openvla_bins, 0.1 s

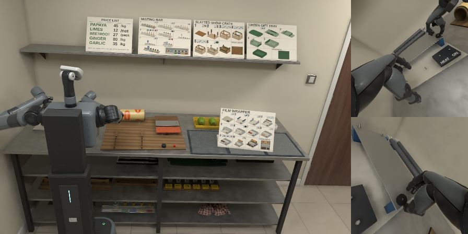R -758 -42 2365, -9 87 49, -54 -46 71, 36, tips 13 22 123, 26 74 125, 6 75 124, -13 40 67. L -958 -37 2113, -6 91 42, 8 42 -90, 53, tips 17 1 124, 28 -93 125, 6 -44 75, -13 -40 67. Base. Camera 1131, 6 -90 -43

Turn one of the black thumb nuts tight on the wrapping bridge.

123 129 126 128 128 128 115 129 127 128 128 128 128 128 128 128 128 128 128 128 128 128 128 128 128 139 128 128 128 128 128 128 128 128 128 128 128 128 128 128 128
